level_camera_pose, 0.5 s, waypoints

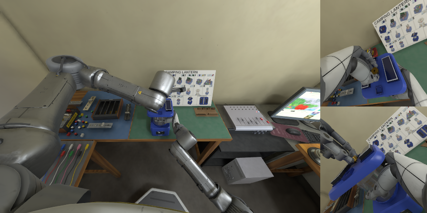R 0 519 433, -87 23 44, 45 0 89, 88, tips 10 -1 134, 25 103 136, 7 103 135, -11 104 131. L 1 424 430, 1 100 0, 23 0 -97, 21, tips 16 -32 134, 26 -69 135, 7 -70 136, -11 -43 71. Base. Head 8 46. Camera 683, 0 72 69, 100 0 0
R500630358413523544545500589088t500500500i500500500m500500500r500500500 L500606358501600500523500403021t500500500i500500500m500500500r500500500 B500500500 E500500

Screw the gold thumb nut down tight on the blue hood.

R500630358413523543545500589073t499525501i499489501m500493500r500495501 L500606357500600500507500400003t501489497i499504499m500506497r500500497
